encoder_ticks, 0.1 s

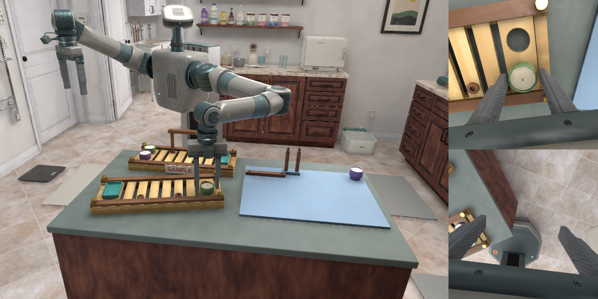R joints 119 12 -95 80 -63 96 -112, 603 2 318, 0 0 -100, 0 -100 0, 128. L joints 68 85 -66 99 88 -92 -118, 477 619 62, 0 0 -100, -75 67 0, 57. Torso joints 661. Base. Camera 1192 1304 636, -70 -59 -40, -66 75 2
3400,2187,963,2954,1336,3140,769,128,2816,3014,1299,3174,3051,1003,703,57,661,0,0,2048

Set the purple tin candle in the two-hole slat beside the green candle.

3400,2187,963,2955,1337,3139,770,128,2842,3051,1327,3183,3076,953,708,57,661,0,0,2048
